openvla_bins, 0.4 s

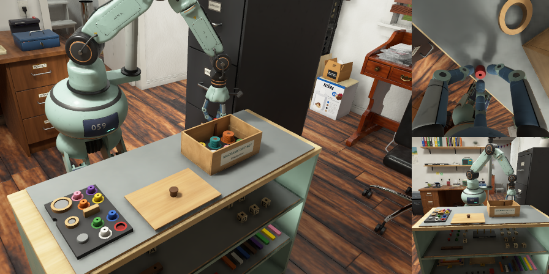R 42 -78 1427, -6 85 52, -49 43 -76, 29, tips 0 -22 147, 20 11 147, -19 11 147. Base. Camera 1506, 6 -85 -52

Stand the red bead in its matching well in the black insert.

128 130 128 128 128 128 7 128 132 128 124 126 128 132 126 128 128 128 128
